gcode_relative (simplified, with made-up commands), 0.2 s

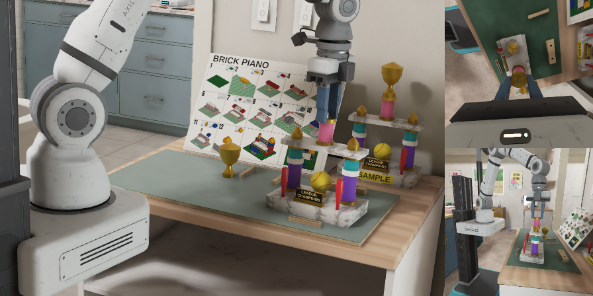R 526 -263 215, 1 0 -100, 100 -6 1, 34. Base. Camera -814 -917 568, 79 54 -28, 57 -82 5

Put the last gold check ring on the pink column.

G91 G1 X0.0 Y0.0 Z0.0 A0.0 B0.0 C0.0 S47.3
